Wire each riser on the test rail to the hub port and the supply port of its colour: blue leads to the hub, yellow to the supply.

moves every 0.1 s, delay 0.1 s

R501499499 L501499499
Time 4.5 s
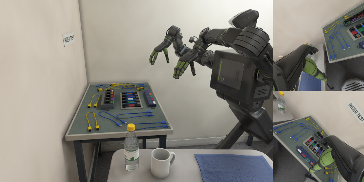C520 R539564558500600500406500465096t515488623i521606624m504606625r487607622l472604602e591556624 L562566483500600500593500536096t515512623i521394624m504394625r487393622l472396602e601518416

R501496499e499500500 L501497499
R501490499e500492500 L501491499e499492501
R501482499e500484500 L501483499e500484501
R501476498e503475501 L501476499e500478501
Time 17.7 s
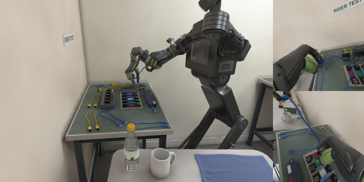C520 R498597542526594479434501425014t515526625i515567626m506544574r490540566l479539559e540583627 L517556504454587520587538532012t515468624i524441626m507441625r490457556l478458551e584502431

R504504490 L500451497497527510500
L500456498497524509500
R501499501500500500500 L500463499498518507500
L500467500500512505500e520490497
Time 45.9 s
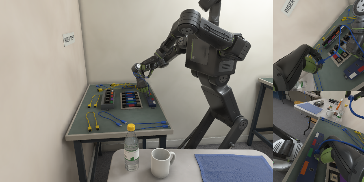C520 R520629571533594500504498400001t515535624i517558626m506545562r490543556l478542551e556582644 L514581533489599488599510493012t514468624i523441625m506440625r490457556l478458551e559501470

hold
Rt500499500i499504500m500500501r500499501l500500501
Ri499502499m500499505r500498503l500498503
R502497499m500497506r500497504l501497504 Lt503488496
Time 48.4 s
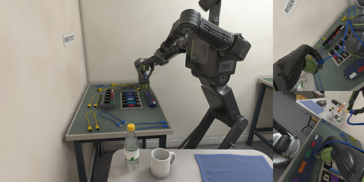C520 R520622570518598501510500401000t515540625i516556626m507544571r490540563l479539557e557578647 L514581533489599488599510493012t514468624i523441625m506441625r490457556l478458551e559501470

R502508501i501491498m500500497r500501498
R501508501r500501498l500501498
Rm500500498
hold
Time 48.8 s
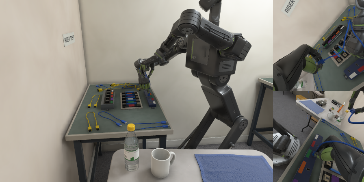C520 R520623570518598501510499401000t516541625i516555626m507544567r490541560l479540554e557578647 L514581533489599488599511493012t514468624i523441625m506441625r490457556l478458551e559501470

R502507502
hold
hold
R501508503
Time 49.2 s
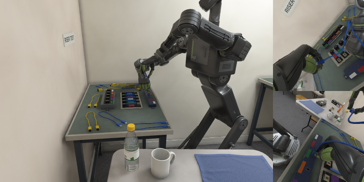C520 R520623570518598501510499401000t516541625i516555626m507544566r490541560l479540554e557578647 L514581533489599488599510493012t514468624i523441625m506441625r490457556l478458551e559501470

R501510504
R501510504
R502510503
hold
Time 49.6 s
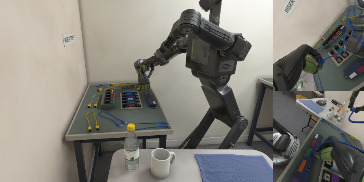C520 R519624571518598501510499401000t516541625i516555626m507544566r490541560l479540554e557578647 L514581533489599488599510493012t514468624i523441625m506441625r490457556l478458551e559501470

hold
hold
R502503500
R502498499r500501499
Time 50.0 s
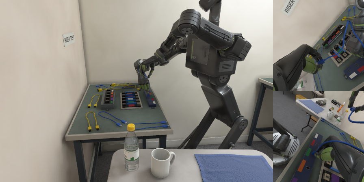C520 R519624571518598501510499401000t516541625i516555626m507544566r490541560l479540554e557578647 L514581533489599488599510493012t514468624i523441625m506441625r490457556l478458551e559501470

R502498499t500502499i501497498m500500502r500500501l500500501
R502499499501500500500t500492500i500506499m500500505r500500502l500499504
Rt500484500i499513499m500500506r500497504
Rt500484500i499513500m500500505r500498504l500500503
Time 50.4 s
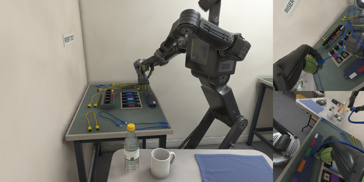C520 R519623571519598502510500401002t515534625i516560625m507544571r490540562l478539557e557578647 L514581533489599488599510493012t514468624i523441625m506441625r490457556l478458551e559501470

R501498500t500490500l500500502
Rt500497500m500500502
Rr500501501
Rr500501501
Ri500499500r500501501l501500501
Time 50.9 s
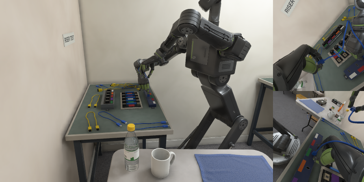C520 R519623571519598502510500401016t515525625i515569626m507544574r490540565l478539559e557578647 L514581533489599488599510493012t514468624i523441625m506441625r490457556l478458551e559501470

R501498499
R501492499
R501485499
R500476499
R498469499
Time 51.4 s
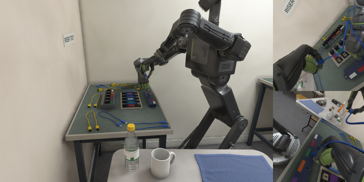C520 R519619571519598502510500401015t515525625i515568626m507544574r490540566l479539560e556576648 L514581533489599488599510493012t514468624i523441625m506441625r490457556l478458551e559501470

R495461500
R493456502
R493454506
R494453510e489486501
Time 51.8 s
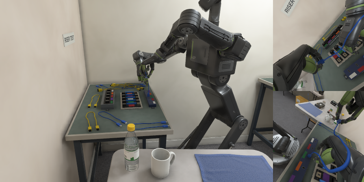C520 R516603571518598502510500400015t515525625i515568626m507544574r490540566l479539560e550570648 L514581533489599488599510493012t514468624i523441625m506441625r490457556l478458551e559501470

R495455513
R496461514499500500500 L504498500
R497475510493500501500 L513493504504500500500e499508490
R498489504486500501500 L523487510510500501500e499512483
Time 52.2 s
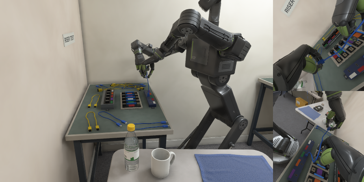C520 R513585577518598500510498400015t515525625i515568626m507544574r490540566l479539560e549565650 L515581533489599488599510493012t514468624i523441625m506441625r490457556l478458551e559502468

R498495501479500502500 L531485518514500501500
R497495502474501502500 L534486527517500501500t502488497m500507497
R496497502472502503500 L528494537518500500500
R496498501471502503500 L517503543518499499500e483539511
